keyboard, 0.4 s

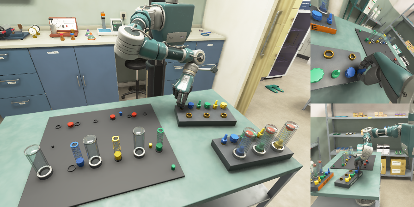R 150 442 646, -3 100 -3, -50 -5 -87, 11, tips 15 35 124, 23 62 125, 6 60 125, -10 43 56, -22 42 51. Base. Camera 501, 2 57 82, 100 -4 0

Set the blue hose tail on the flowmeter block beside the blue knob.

> r4 s1 z4 thumb -2 -18 6 index 2 10 3 middle 0 11 4
